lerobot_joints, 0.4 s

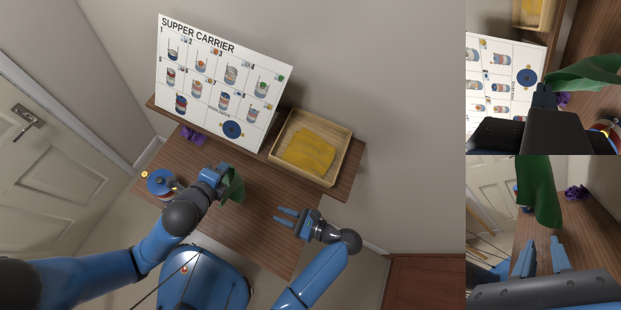R joints 18 11 89 65 -110 91, 487 -150 225, 1 89 -46, 100 -1 0, 27. L joints -33 5 143 -26 -98 -73, 487 69 421, 82 0 -58, -58 0 -82, 2. Torso joints 792. Base. Camera 293 -51 1037, 36 17 -92, 47 -88 2
{"right_j1.pos": 18.2, "right_j2.pos": 11.4, "right_j3.pos": 88.7, "right_j4.pos": 64.6, "right_j5.pos": -110.3, "right_j6.pos": 91.3, "right_grip.pos": 29, "left_j1.pos": -33.0, "left_j2.pos": 5.4, "left_j3.pos": 143.2, "left_j4.pos": -26.4, "left_j5.pos": -97.8, "left_j6.pos": -73.1, "left_grip.pos": 2, "t1.pos": 791.9, "forward.pos": 0.0, "left.pos": 0.0, "turn_left.pos": 0.0}

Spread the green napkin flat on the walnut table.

{"right_j1.pos": 18.2, "right_j2.pos": 11.4, "right_j3.pos": 88.8, "right_j4.pos": 64.6, "right_j5.pos": -110.3, "right_j6.pos": 91.3, "right_grip.pos": 29, "left_j1.pos": -33.0, "left_j2.pos": 5.4, "left_j3.pos": 143.2, "left_j4.pos": -26.4, "left_j5.pos": -97.8, "left_j6.pos": -73.1, "left_grip.pos": 3, "t1.pos": 791.9, "forward.pos": 0.1, "left.pos": 0.0, "turn_left.pos": 0.0}
